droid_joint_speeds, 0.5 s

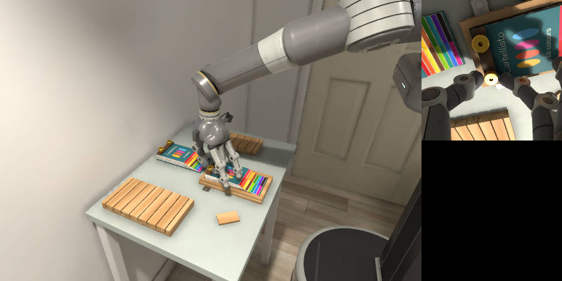R joints -56 82 -58 83 57 71 162, 637 216 63, 0 0 -100, -92 39 0, 22, tips 0 -25 176, 30 95 176, 0 21 178, -30 97 176. Torso joints 892. Base. Camera 369 869 599, 32 -79 -53, -93 -37 -1

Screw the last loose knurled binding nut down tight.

[-0.02, -0.08, -0.03, 0.05, -0.06, 0.04, -0.01, 0.83, 0.000, -0.003, 0.000, 0.000, 0.047, -0.032, 0.000, 0.002, 0.000, 0.000, 0.044, -0.031, 0.000, 0.000, 0.000, 0.000]
